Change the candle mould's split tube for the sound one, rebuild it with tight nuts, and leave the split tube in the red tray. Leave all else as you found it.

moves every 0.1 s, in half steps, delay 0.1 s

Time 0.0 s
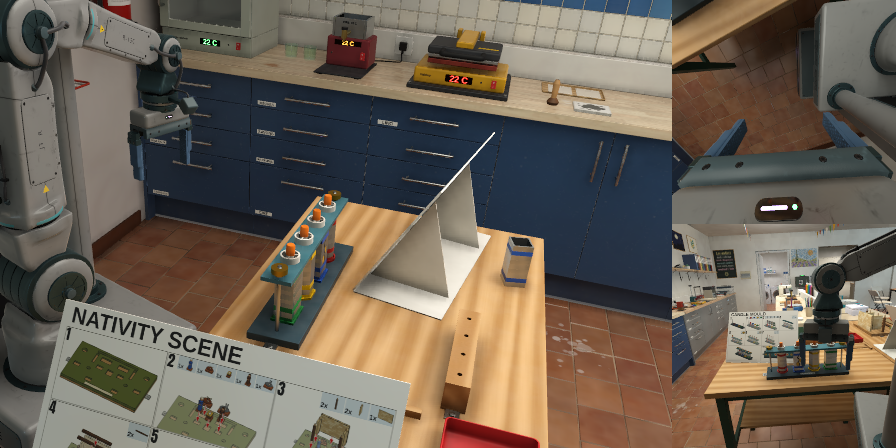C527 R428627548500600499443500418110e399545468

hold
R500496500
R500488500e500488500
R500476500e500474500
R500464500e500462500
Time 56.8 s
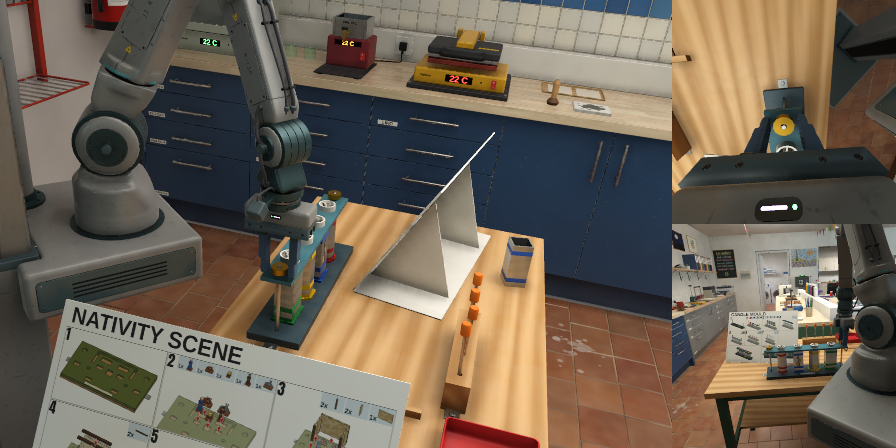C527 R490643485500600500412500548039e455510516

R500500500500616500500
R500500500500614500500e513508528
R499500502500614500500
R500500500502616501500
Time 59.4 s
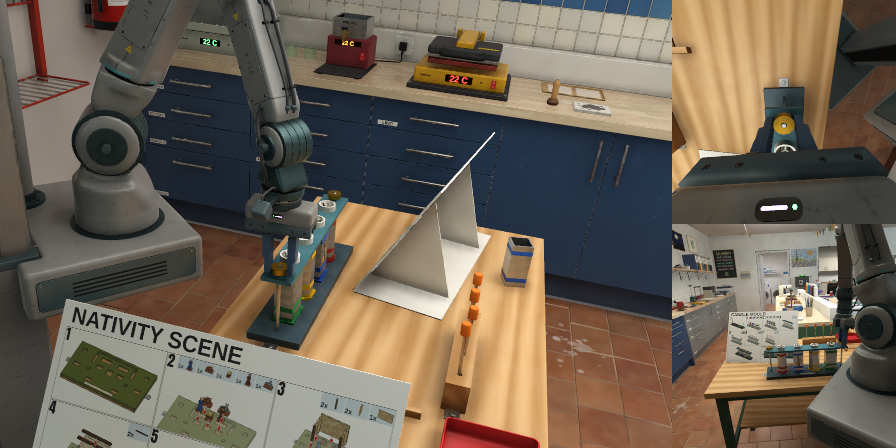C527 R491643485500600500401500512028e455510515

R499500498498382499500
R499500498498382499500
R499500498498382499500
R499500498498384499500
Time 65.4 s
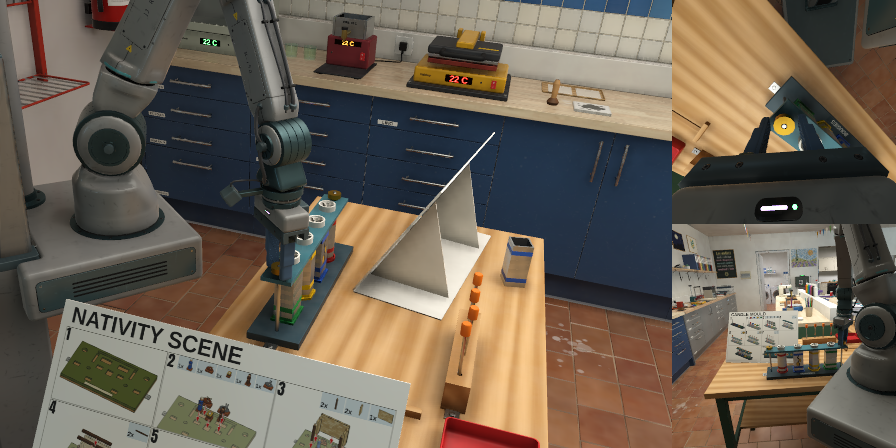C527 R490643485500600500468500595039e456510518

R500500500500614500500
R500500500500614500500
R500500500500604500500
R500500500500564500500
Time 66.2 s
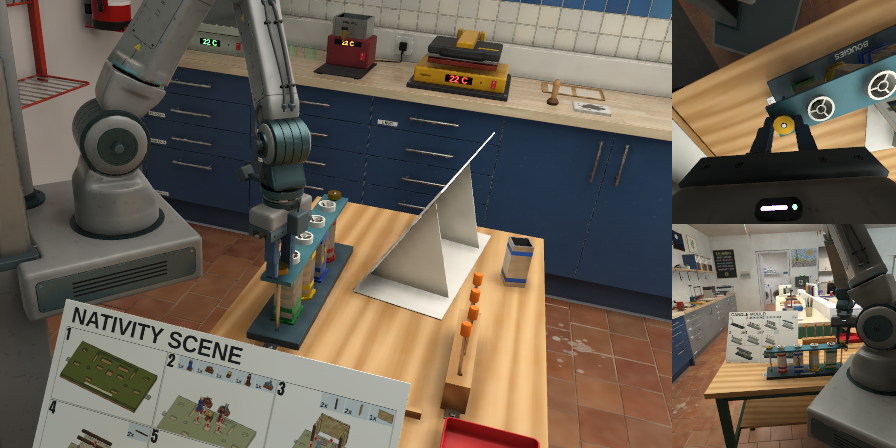C527 R490643485500600500556500583029e459513527

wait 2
R499500498500488500500
R499500498500448500500
R499500498498406499500
R499500498498386499500
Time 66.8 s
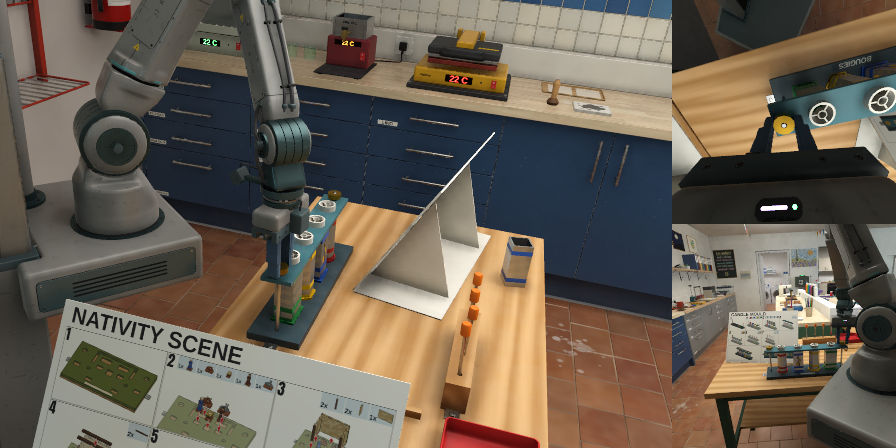C527 R490643485500600500534500594029e459512526

R499500498498384499500
R499500498498384499500
R499500498498382499500
R499500498498382501500
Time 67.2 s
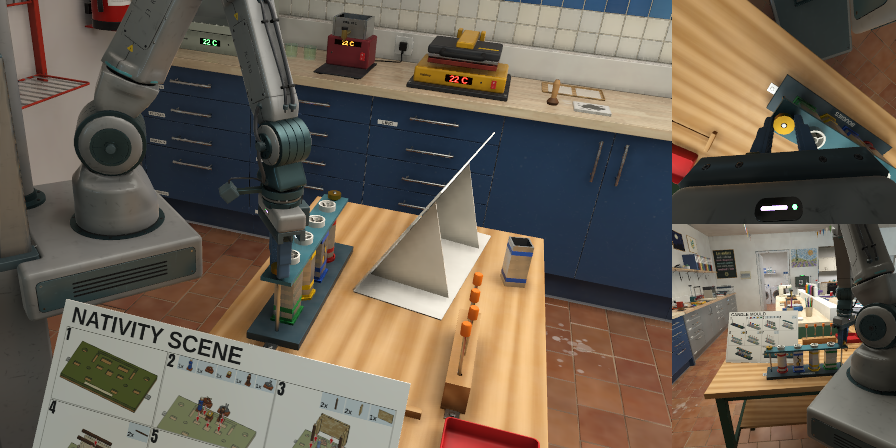C527 R491643485500600500453500588029e455510518

R499500498498382499500
R500500500498382499500
R500500500498384499500
R500500500498384499500
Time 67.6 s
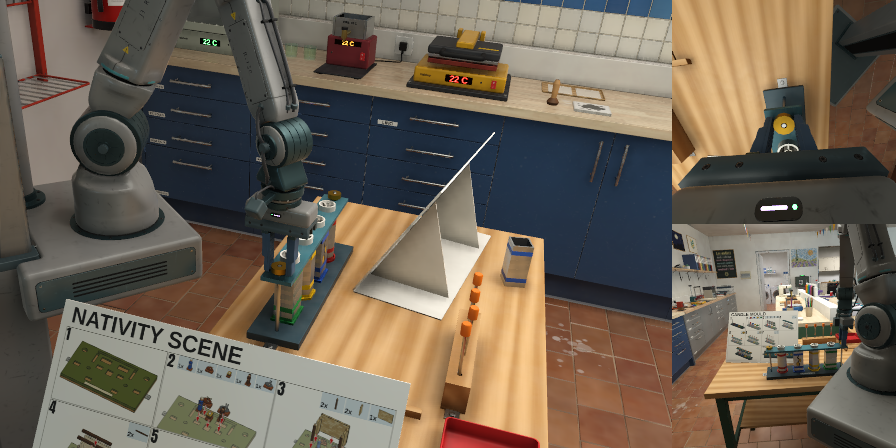C527 R491643485500600500402500522029e453509512

R500500500498384499500
R500500500498384499500
R500500500500384500500
R500500500500384500500
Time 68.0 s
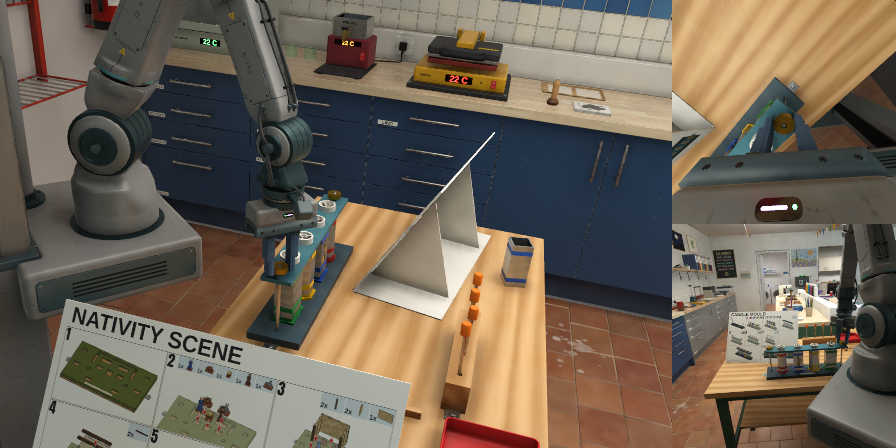C527 R491643485500600500419500441029e451508507

R500500500498384499500
R500500500498384499500
R500500500500386500500
R500500500498386501500
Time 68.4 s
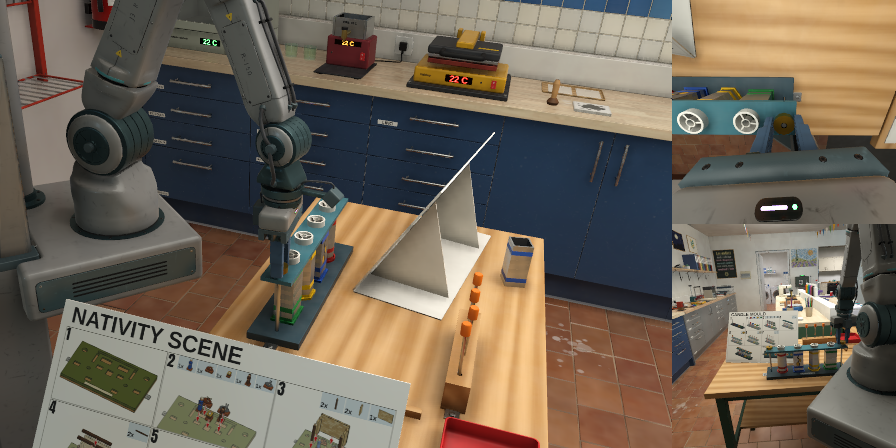C527 R491643486500600500502500400029e449508501

R500500500498384501500
R498500499498384499500
R500500500498384499500
R501500498498384499500
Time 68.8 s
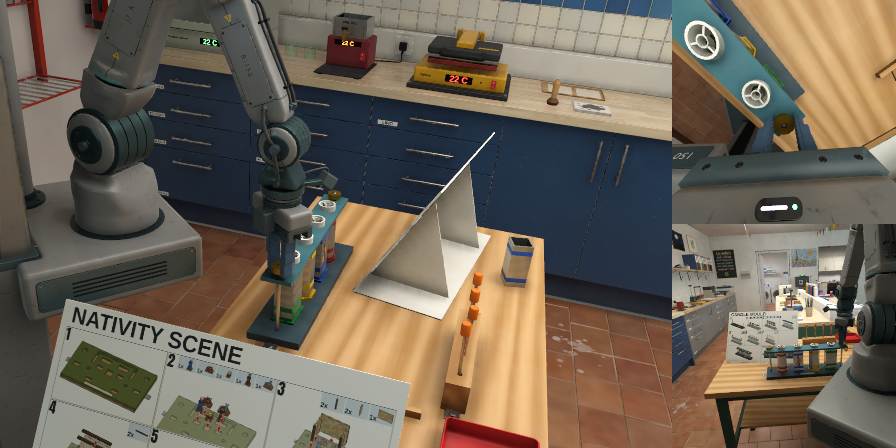C527 R491643486500600500577500436029e447508497

R501500498498384499500e491502473
R501500498498386499500
R501500498498386499500
R501500498498384499500
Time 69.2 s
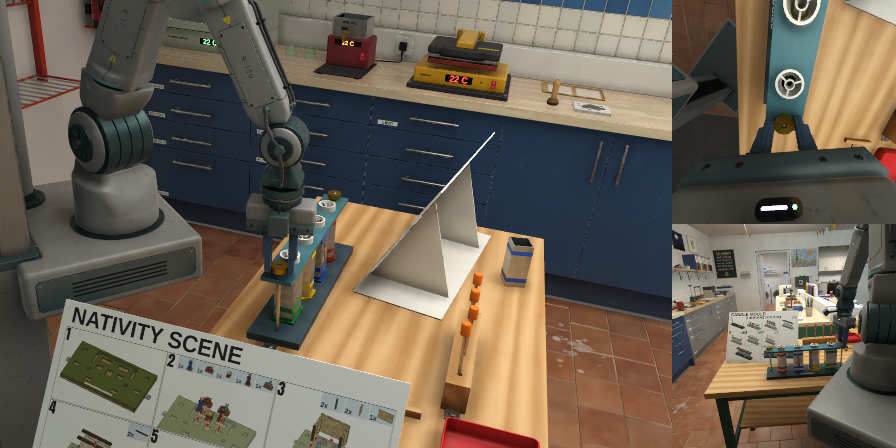C527 R491643486500600500599500515029e446508492

R501500498498384499500
R501500498500386500500
R501500498500386500500
R501500498498384499500
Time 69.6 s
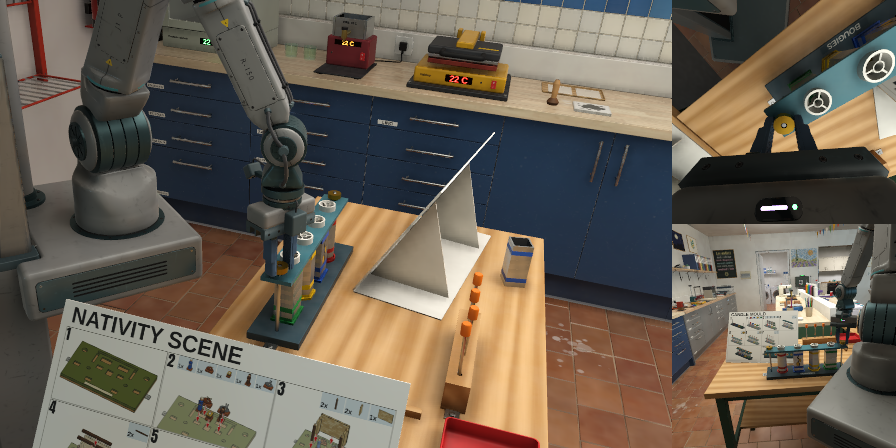C527 R491643486500600500563500578029e444509487

R500500500498394499500e487510457
R501500498500436500500
R501500498500478500500
hold
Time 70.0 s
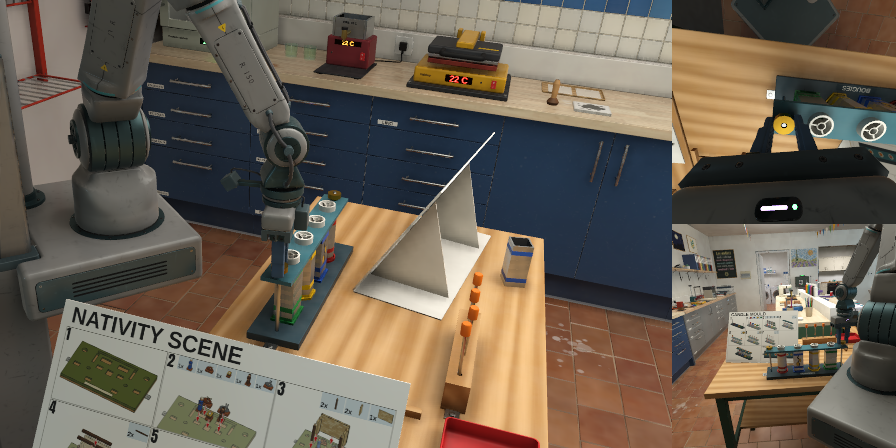C527 R491643486500600500507500600028e442511480

hold
R500500500500502500510
Re499502496
hold
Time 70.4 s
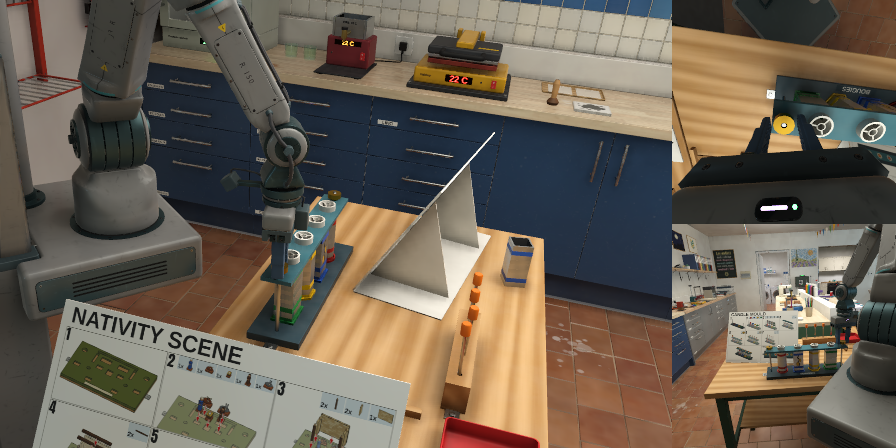C527 R491643486500600500507500600038e442511479

R500500500
Re499502496
hold
R500500500500510500500e499502496
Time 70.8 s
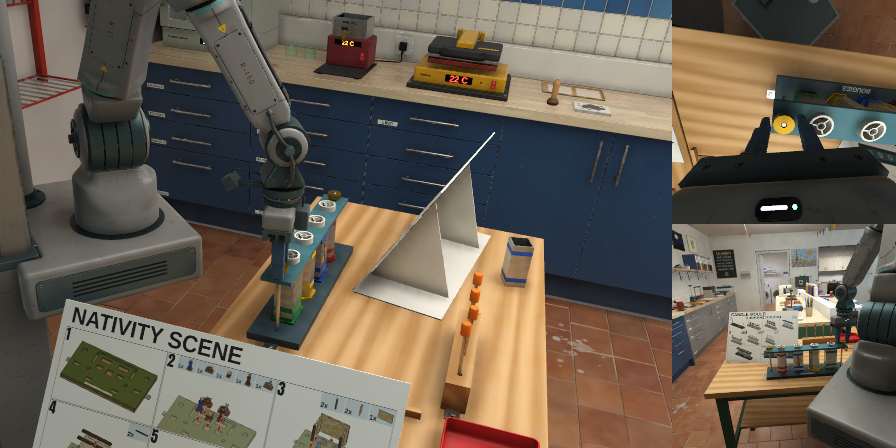C527 R491643486500600500507500600038e441511478

R500500500500554500500e503498511
R500500500500598500500
R499500502500618500500
R499498502500622500500
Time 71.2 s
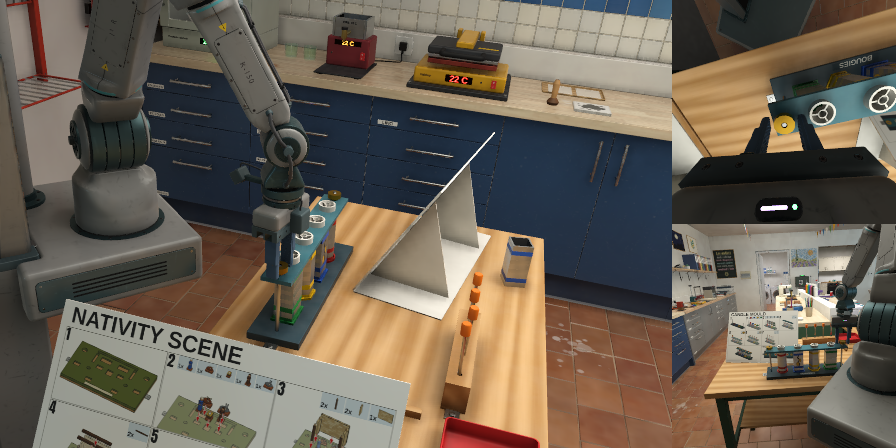C527 R491643486500600500562500579038e443510483

R500498500500622500500
R501500498500622500500
R501500498500622500500
R500500500500622500500
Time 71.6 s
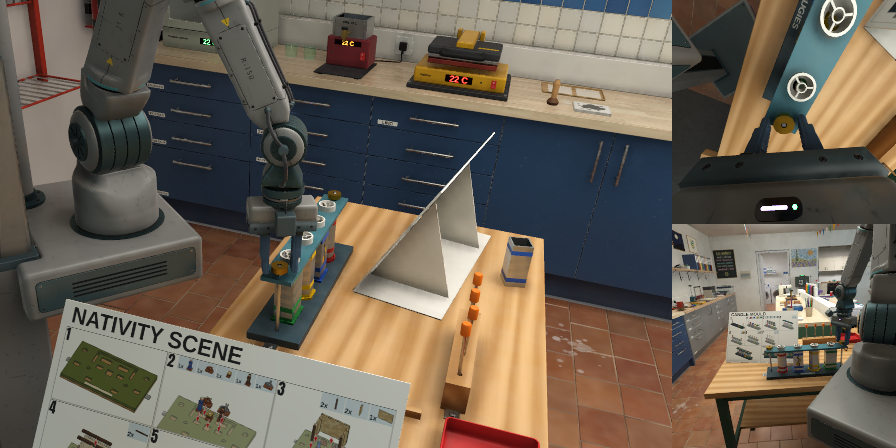C527 R491643485500600500600500500038e445509490

R500500500501622498500
R500500500501622498500
R498500499502622501500
R500500500502622501500
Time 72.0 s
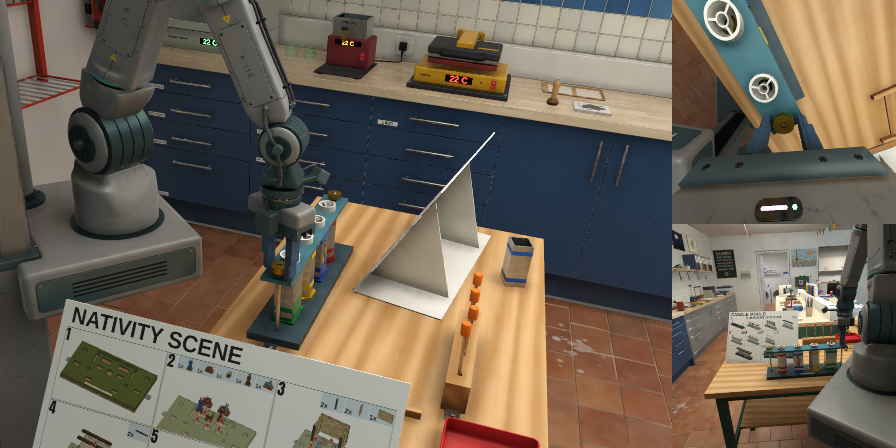C527 R491643485501600500571499429038e446508494

R500500500500622500500
R500500500500620500500
R500500500500620500500
R500498500500622500500
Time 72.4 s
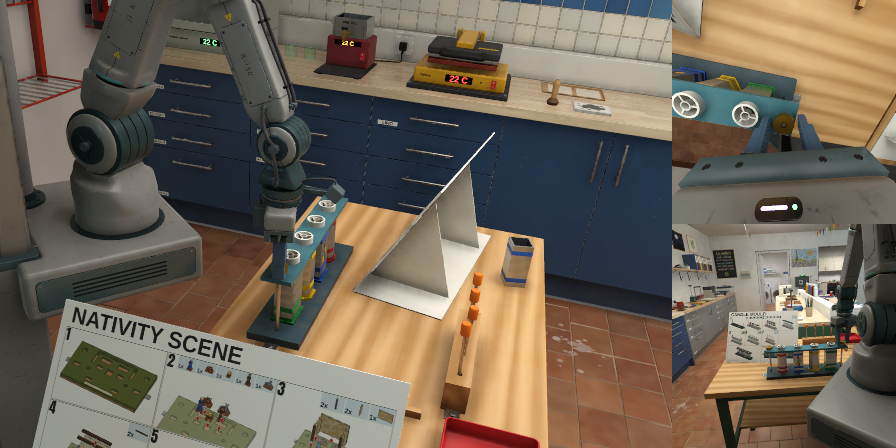C527 R491643485500600500478500402038e449508501

R500500500502622499500
R500500500502622499500e505500514
R498500499500622500500
R500500500500622500500
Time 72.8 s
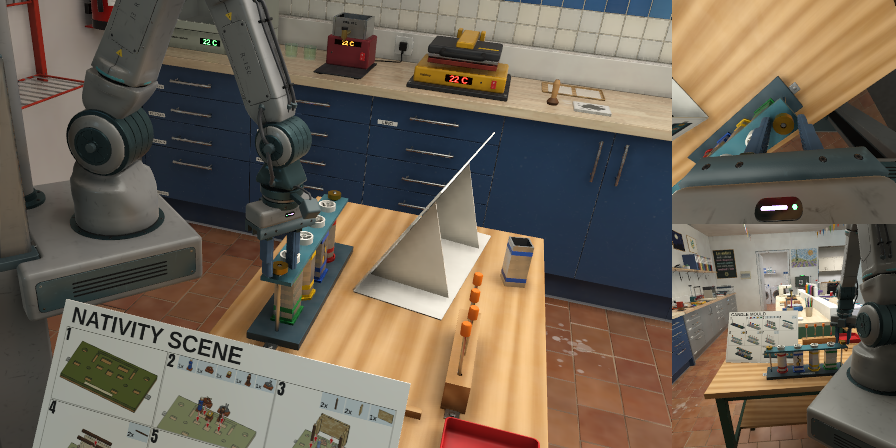C527 R491643485500600500410500456038e450508505

R499500502502622501500
R500500500502622501500
R500500500500620500500
R500500500500620500500
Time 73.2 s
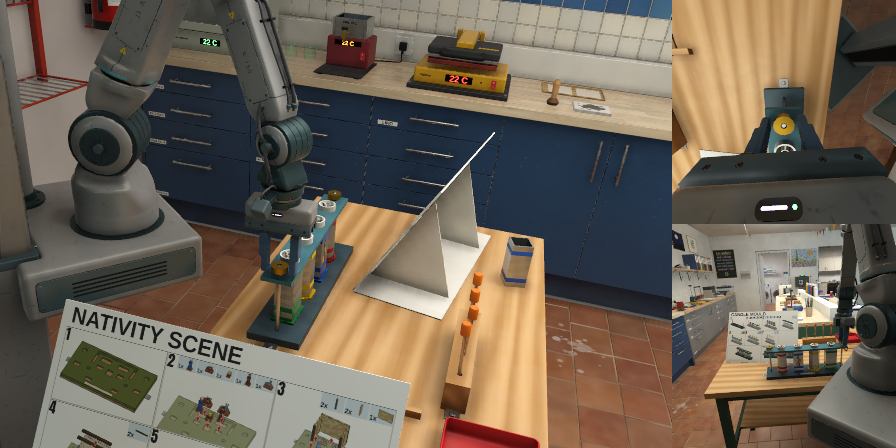C527 R491643485500600500410500543038e452509510

R498500499500622500500
R501500498501622498500
R500500500501622498500
R499500502502610501500e510506524
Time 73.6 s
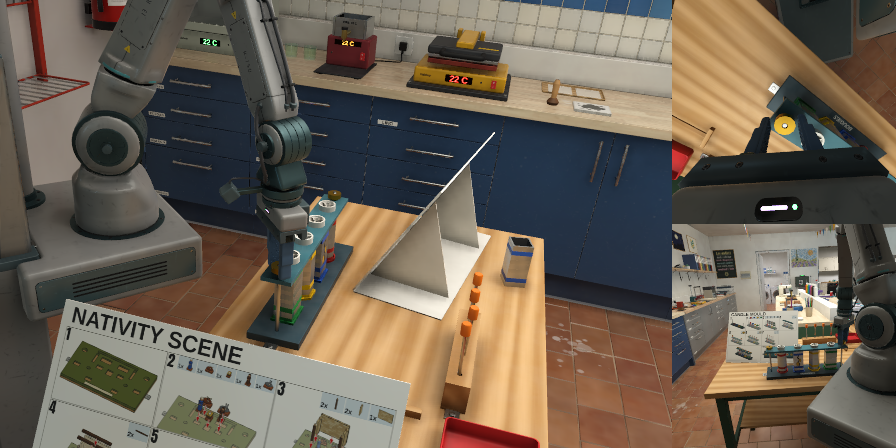C527 R490643485501600500467500594038e454509515

R500500500502566501500
R501500498500524500461
hold
hold
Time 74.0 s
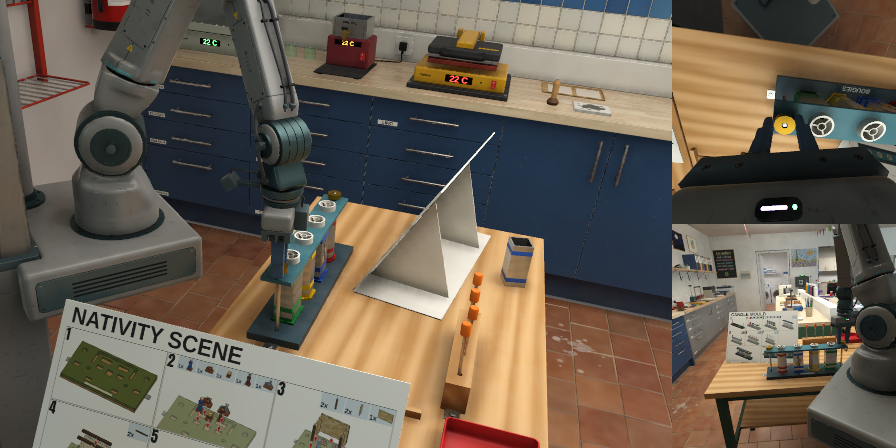C527 R490643485500600500508500600029e455510518

hold
hold
hold
R499500498500488500500
R499500498498448499500
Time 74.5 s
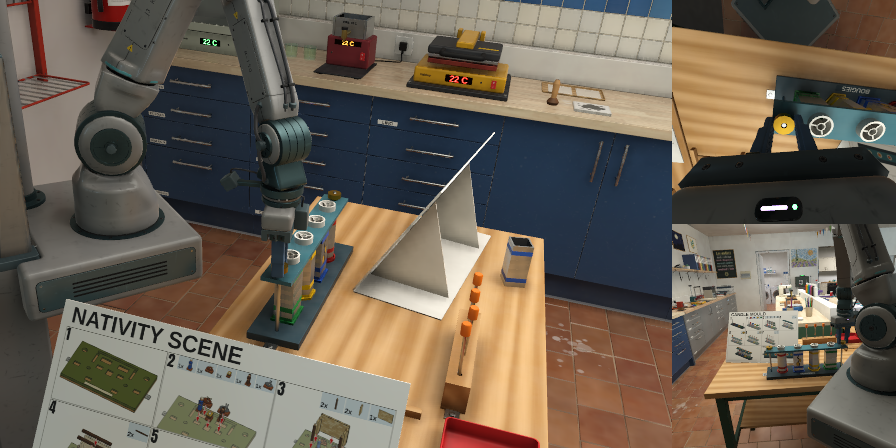C527 R490643485500600500508500600029e455510518

R499500498498406499500
R501500498498386499500
R501500498498382501500
R501500498498382501500
